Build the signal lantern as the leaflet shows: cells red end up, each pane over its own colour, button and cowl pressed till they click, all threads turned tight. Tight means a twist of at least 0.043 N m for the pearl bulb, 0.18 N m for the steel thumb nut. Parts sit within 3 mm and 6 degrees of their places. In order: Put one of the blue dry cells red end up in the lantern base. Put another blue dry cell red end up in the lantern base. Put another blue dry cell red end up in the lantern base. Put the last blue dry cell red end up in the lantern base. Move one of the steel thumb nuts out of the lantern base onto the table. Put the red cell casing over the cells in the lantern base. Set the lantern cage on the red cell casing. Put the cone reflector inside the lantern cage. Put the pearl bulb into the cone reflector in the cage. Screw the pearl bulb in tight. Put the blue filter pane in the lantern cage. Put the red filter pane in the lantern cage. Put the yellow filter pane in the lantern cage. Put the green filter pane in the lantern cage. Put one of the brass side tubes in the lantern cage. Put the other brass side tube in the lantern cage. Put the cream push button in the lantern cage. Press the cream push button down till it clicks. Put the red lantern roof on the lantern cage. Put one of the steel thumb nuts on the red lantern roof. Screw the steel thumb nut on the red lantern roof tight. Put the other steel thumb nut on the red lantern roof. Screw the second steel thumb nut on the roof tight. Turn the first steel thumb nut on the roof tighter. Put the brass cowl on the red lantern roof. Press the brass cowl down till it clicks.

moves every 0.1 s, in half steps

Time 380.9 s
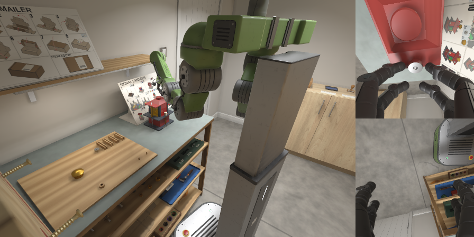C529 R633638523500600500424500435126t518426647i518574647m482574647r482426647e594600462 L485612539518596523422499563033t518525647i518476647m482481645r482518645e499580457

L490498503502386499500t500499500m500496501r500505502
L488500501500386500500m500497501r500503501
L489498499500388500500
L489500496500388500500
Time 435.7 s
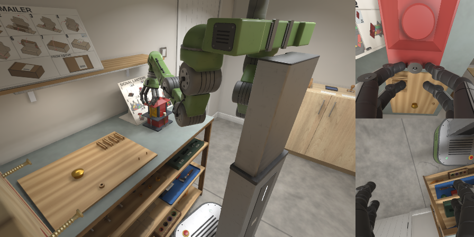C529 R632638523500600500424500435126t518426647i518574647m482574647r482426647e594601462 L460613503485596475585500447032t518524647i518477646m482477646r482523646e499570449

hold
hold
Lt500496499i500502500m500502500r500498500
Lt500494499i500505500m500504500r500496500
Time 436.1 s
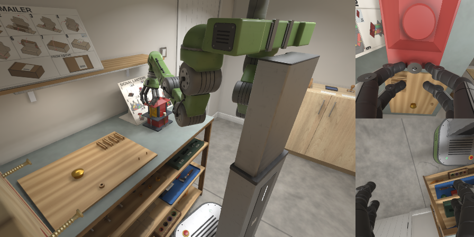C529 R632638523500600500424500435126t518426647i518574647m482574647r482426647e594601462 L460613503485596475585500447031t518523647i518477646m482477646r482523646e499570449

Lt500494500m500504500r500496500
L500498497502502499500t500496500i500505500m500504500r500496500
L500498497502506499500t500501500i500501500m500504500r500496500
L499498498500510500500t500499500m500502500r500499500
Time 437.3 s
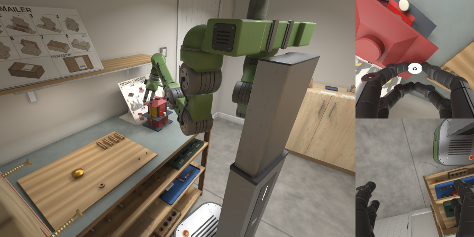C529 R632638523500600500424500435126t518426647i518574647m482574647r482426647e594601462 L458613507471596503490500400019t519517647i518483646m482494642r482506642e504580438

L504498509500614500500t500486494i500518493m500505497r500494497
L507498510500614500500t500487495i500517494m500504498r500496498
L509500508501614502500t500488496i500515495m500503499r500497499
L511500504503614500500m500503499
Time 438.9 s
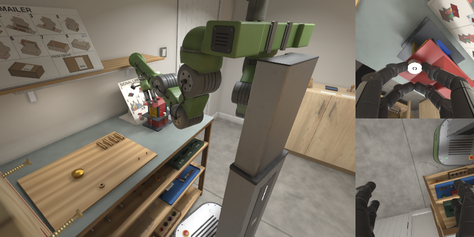C529 R632638523500600500424500435126t518426647i518574647m482574647r482426647e594601462 L466613507529596503491500600019t519517647i518482647m482493643r482507643e491565442

L502498496500502500500
hold
hold
Lt500492497i501511496
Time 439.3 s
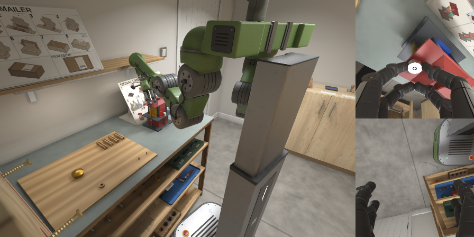C529 R632638523500600500424500435126t518426647i518574647m482574647r482426647e594601462 L466613507529596502492500600019t519517647i518482647m482493643r482507643e491565442

L503498498501496502500t500497499i500504499m500501500r500499500
L503496500501484502500t500501500i500499500m500499500r500501500
L501494502500464500500t500501500i500499500m500498500r500502500
L500494503500430500500t500502500i500499500m500498500r500502500
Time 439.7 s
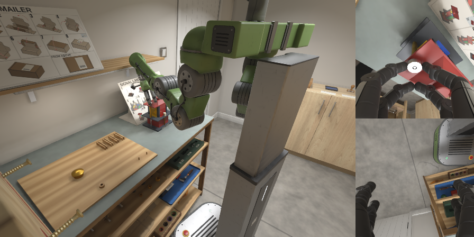C529 R632638523500600500424500435126t518426647i518574647m482574647r482426647e594601462 L466613507529596506481500598023t519519647i518480647m482492643r482508643e492568441

L496496505500402500500t500502500i500498500m500497500r500503500
L493498508500386500500t500505499i500495499m500492501r500508501
L492498506502384499500m500489502r500511502
L491498504502382499500t500502500i500498500m500489503r500511503
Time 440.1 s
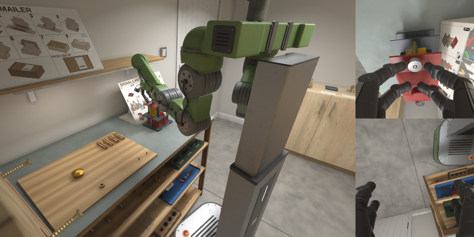C529 R632638523500600500424500435126t518426647i518574647m482574647r482426647e594601462 L464612509517596524419500559031t519524646i518477646m482486644r482514644e495582436

L490498503500382500500r500508502
L488498501499384498500m500495502r500505502
L489500499500384500500r500503501
L489498496500382500500
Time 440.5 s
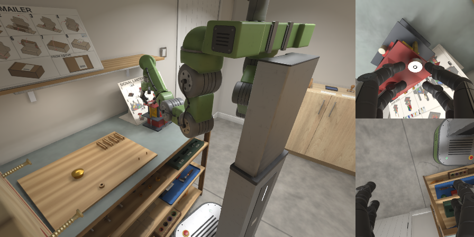C529 R632638523500600500424500435126t518426647i518574647m482574647r482426647e594601462 L461612510494596529402500480031t519524647i518476647m482478646r482522646e499592435

L490498493500382500500
L491498492502384499500m500499500
L494498489502384499500e509488526
L496500488500384500500
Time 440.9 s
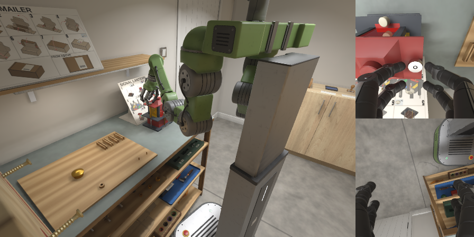C529 R632638523500600500424500435126t518426647i518574647m482574647r482426647e594601462 L459612508475596515449501414031t519524647i518476647m482477646r482523646e502593439

L497498487500384500500
L499500486500382500500
L502498486500382500500
L503498485500384500500
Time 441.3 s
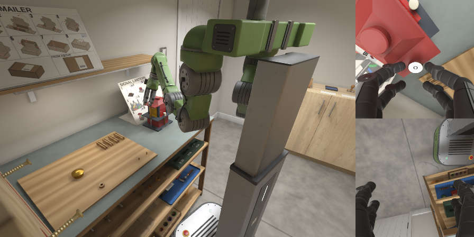C529 R632638523500600500424500435126t518426647i518574647m482574647r482426647e594601462 L459612506472596492529500404031t519524647i518476647m482477646r482523646e502584445

L505500486500388500500
L506502488500406500500
L506506491500432500500
L502504493500462500500
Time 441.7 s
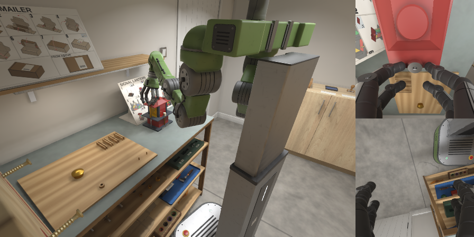C529 R632638523500600500424500435126t518426647i518574647m482574647r482426647e594601462 L460613503483596476582500443031t519524647i518476647m482477646r482523646e500571449

hold
hold
hold
Lt499494500i500505500m500505500r500496500
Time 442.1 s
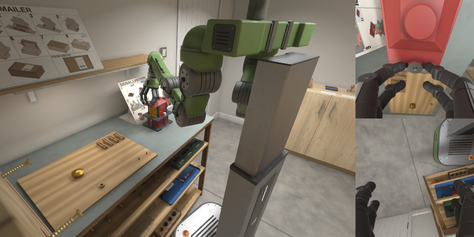C529 R632638523500600500424500435126t518426647i518574647m482574647r482426647e594601462 L460613503485596475585500448031t519524647i518476647m482477646r482523646e499570449

L502500496502502499500
Lt500494500i500505500r500495500
L500500497500502500500t500496500i500505500m500505500r500495500
L499500498500506500500t500498499i500502499m500501500r500499500
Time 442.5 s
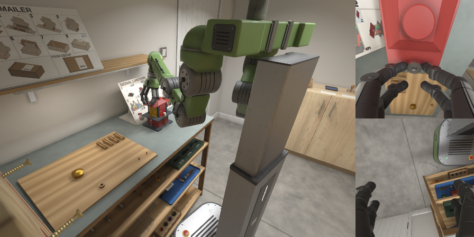C529 R632638523500600500424500435126t518426647i518574647m482574647r482426647e594601462 L460613503485596476585500447022t518518647i518480647m482482646r482518646e499570449

L499500498500510500500t500493498i500509497m500507498r500493498
L499500498500522500500t500488495i500516494m500513495r500487495
L497498500500540500500t500485493i500521491m500518492r500483492
L495498504500572500500t500486494i500520492m500513494r500487494e516520478
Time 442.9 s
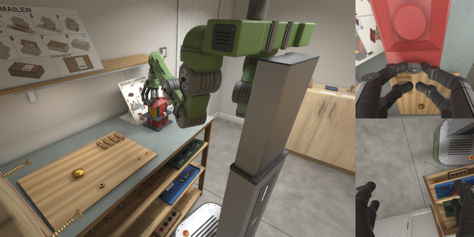C529 R632638523500600500424500435126t518426647i518574647m482574647r482426647e594601462 L460613503481596478575500434019t518517646i518482646m482493642r482507642e500572448

L495498506501598502500t500485494i500521492m500508497
L496498508501612502500
L497498510500614500500
L500498510500614500500
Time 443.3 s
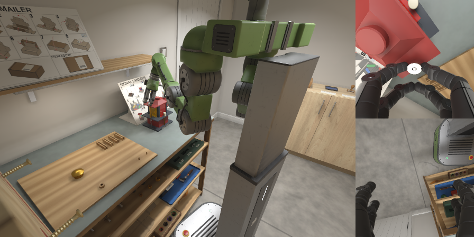C529 R632638523500600500424500435126t518426647i518574647m482574647r482426647e594601462 L458613506471596497511500401019t519517646i518482647m482494642r482506642e504578440

L503498510500614500500
L506498511500614500500t500486495i500519493m500505498r500495498
L507498510500614500500t500487495i500518493m500504498
L510498507502616499500i500517494r500496499
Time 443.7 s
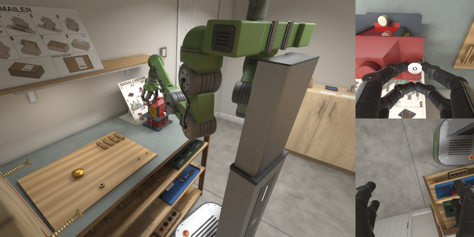C529 R632638523500600500424500435126t518426647i518574647m482574647r482426647e594601462 L459613509478596519435500424019t519517647i518483647m482494642r482506642e505581433

L511500504502616499500t500487495i500515494m500503499r500497499
L512500503501614502500m500502499
L514500502501614502500t500488496i501514495r500498500
L516498498500614500500t499489496i501514495m500501499
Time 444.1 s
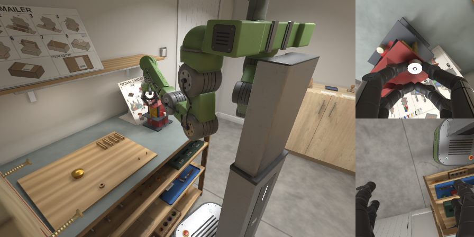C529 R632638523500600500424500435126t518426647i518574647m482574647r482426647e594601462 L462613510498596529400500495019t519517647i518482647m482494643r482507643e501580430

L514500495500616500500i501513495
L512500493500616500500i501512495r500499499
L511498491500616500500t500489496i501512496m500501500
L511500489500616500500i501512496
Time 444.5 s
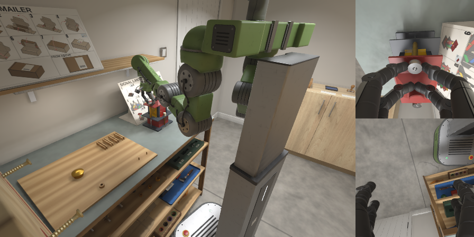C529 R632638523500600500424500435126t518426647i518574647m482574647r482426647e594601462 L465613509520596521428500570019t518517647i518482647m482493643r482507643e496571435

L509500488501612502500i501513496
L507498490501592502500
L506498491500568500500
L504500492500538500500
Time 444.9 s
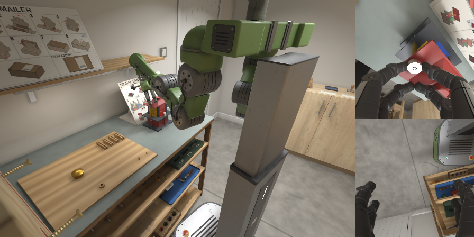C529 R632638523500600500424500435126t518426647i518574647m482574647r482426647e594601462 L466613507529596504486500599019t519517647i518482647m482493643r482507643e492565441

hold
hold
Li501513496r500499500
L502498496500500500500i501512496
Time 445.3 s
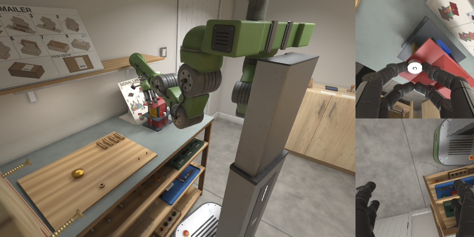C529 R632638523500600500424500435126t518426647i518574647m482574647r482426647e594601462 L466613507529596502493500600019t519517647i518482647m482493643r482507643e491565442

Li501512496
Li501512496
Li501512496
Lt499491497i501511496m500501500
Lt500496499i501505499r500499500
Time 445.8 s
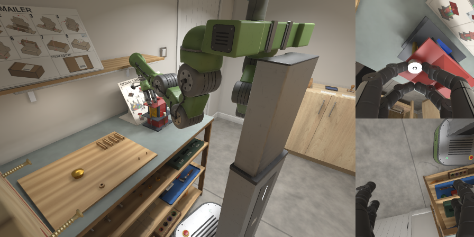C529 R632638523500600500424500435126t518426647i518574647m482574647r482426647e594601462 L466613507529596502493500600020t519518647i518482647m482493643r482507643e491565442

L503500498500498500500t500501500i500499500m500499500r500501500
Re500498500 L502498499500486500500e499520498
L501494502500468500500t500501500i500498500m500498500r500502500
L498494504500436500500t500502500i500498500m500497500r500503500
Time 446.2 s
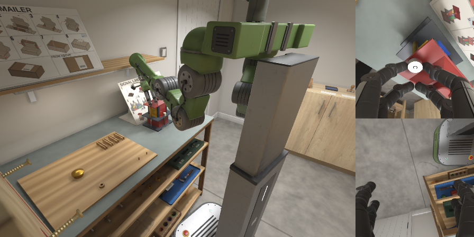C529 R632638523500600500424500435126t518426647i518574647m482574647r482426647e594601462 L466613507529596506478500598024t519520647i518480647m482492643r482509643e491568441

L495494506500406500500t500504500i500495500m500494501r500506501
L494498505500390500500t500505499i500495499m500489502r500511502
L494498505500384500500t500503499i500497499m500489502r500511502
L492498506500382500500i500500499m500491502r500509502
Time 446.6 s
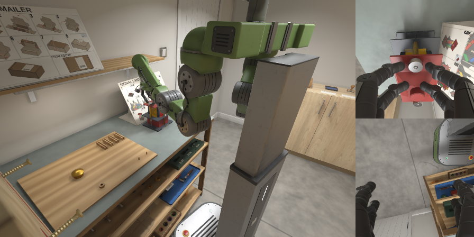C529 R632638523500600500424500435126t518426647i518574647m482574647r482426647e594601462 L464612509516596525416500554033t519524647i518476647m482481645r482519645e494582437

Re500498500 L491498504500382500500t500499500i500501500m500494502e525546486
L488498501500384500500r500503501
L489498499502384499500
L489500496502382499500
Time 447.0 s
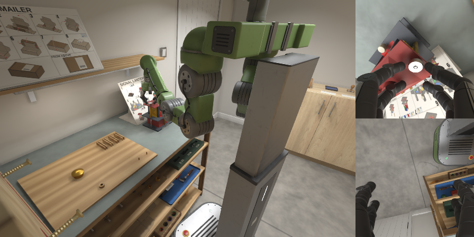C529 R632638523500600500424500435126t518426647i518574647m482574647r482426647e594600461 L461612510493596529403500475031t519523647i518476647m482477647r482523646e499591435

L490500493500382500500m500499500
L491498492500382500500
L493498490500384500500
L494498489500384500500e508474527
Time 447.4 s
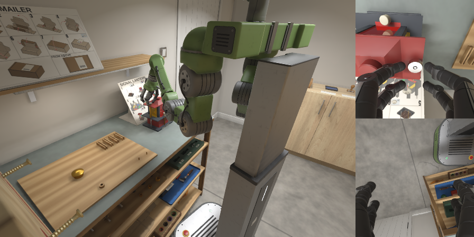C529 R632638523500600500424500435126t518426647i518574647m482574647r482426647e594601461 L459613508474596514454500411031t519523647i518476647m482477647r482523646e502593439

L496498488500384500500
L499498486500384500500
L502500486500384500500
L503498485500382500500
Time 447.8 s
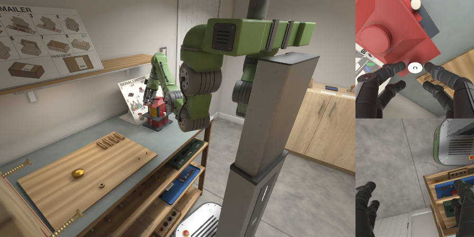C529 R632638523500600500424500435126t518426647i518574647m482574647r482426647e594600461 L459613505473596490534500406031t519523647i518476647m482476647r482523646e502585445

L505500486500384500500
L506502488500402500500
L504506489500426500500
L504504492502456499500
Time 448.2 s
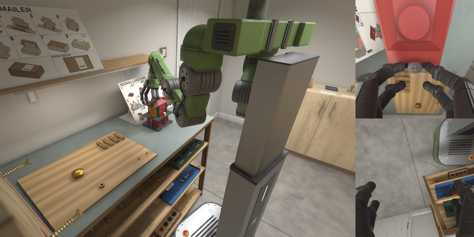C529 R632638523500600500424500435126t518426647i518574647m482574647r482426647e594600461 L460613503484596475583500445031t519523647i518476647m482476647r482523646e500571449

hold
hold
hold
L500500497t500495500i500504500m500504500r500497500
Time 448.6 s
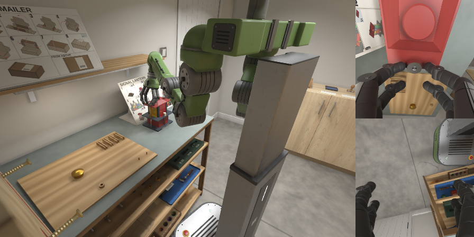C529 R632638523500600500424500435126t518426647i518574647m482574647r482426647e594600461 L460613503485596475585500448031t519523647i518477647m482476647r482523646e499570449

L500500497498502501500i500505500m500505500r500496500
Lt500495500i500505500m500505500
L499500498500502500500t500495500i500505500m500505500r500496500
L499500498500504500500t499500500i500500499m500505500r500496501
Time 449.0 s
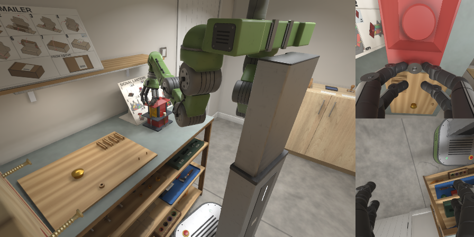C529 R632638523500600500424500435126t518426647i518574647m482574647r482426647e594600461 L460613503485596475585500447023t519519647i518480647m482482647r482518646e499570449

L498500497500510500500t500498500i500501500m500501500r500499501
L498500497500524500500t500493497i500509497m500507497r500494498
L497500500500542500500t500488495i500517494m500513494r500487494
L495500504500570500500t500485494i500521492m500518492r500482492
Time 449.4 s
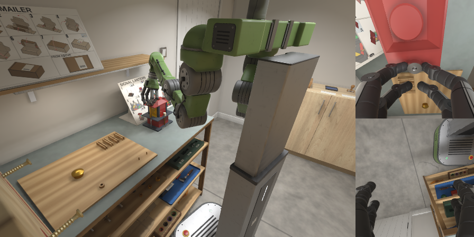C529 R632638523500600500424500435126t518426647i518574647m482574647r482426647e594600461 L459614503479596479571500429020t519517646i518482646m482492643r482510643e501572448

L495500506500596500500m500513494r500487494e519530465
L496498508501612502500t500485494i500520492m500508497e520528457
Re500500500 L497498510501616502500e514536456
L500498510500614500500r500493497
